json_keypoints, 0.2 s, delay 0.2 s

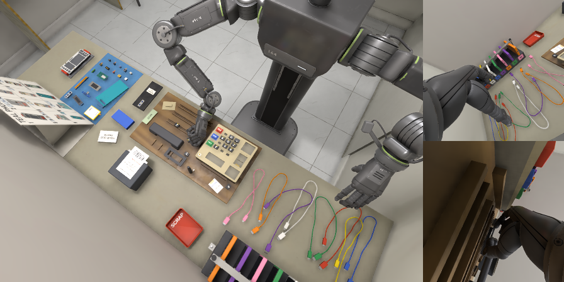R 498 -195 844, 71 -50 -50, 58 82 0, 15, tips 14 20 91, 14 59 91, 5 37 60, -9 34 51, -18 33 47. L 423 332 1130, 0 0 -100, -100 0 0, 81, tips 13 10 103, 18 -89 104, 3 -90 105, -11 -90 102, -24 -88 86. Base. Camera 711 111 1738, -28 -23 -93, -58 81 -3
{"right": {"points": [413.3, -136.0, 904.2, 488.3, -209.8, 843.9, 508.5, -181.1, 844.0], "thumb": [14.3, 20.2, 90.7], "index": [14.0, 58.6, 91.5], "middle": [5.4, 37.3, 60.1], "ring": [-8.5, 33.8, 51.2], "little": [-18.4, 33.4, 46.9]}, "left": {"points": [423.5, 332.2, 1249.8, 372.9, 332.1, 1129.9, 473.5, 332.1, 1129.7], "thumb": [12.6, 10.4, 103.3], "index": [17.7, -89.1, 104.2], "middle": [3.4, -89.5, 105.2], "ring": [-10.5, -90.1, 102.1], "little": [-23.7, -87.9, 85.7]}, "base": [0.0, 0.0, 0.000]}

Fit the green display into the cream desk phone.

{"right": {"points": [416.2, -138.7, 929.4, 488.2, -210.2, 863.0, 508.3, -181.6, 863.2], "thumb": [14.2, 20.3, 90.7], "index": [13.8, 59.2, 91.4], "middle": [5.4, 37.1, 61.3], "ring": [-8.5, 32.9, 54.5], "little": [-17.6, 33.0, 48.7]}, "left": {"points": [423.6, 332.1, 1249.8, 373.0, 331.9, 1129.9, 473.6, 332.0, 1129.7]}, "base": [-0.1, -0.2, 0.000]}
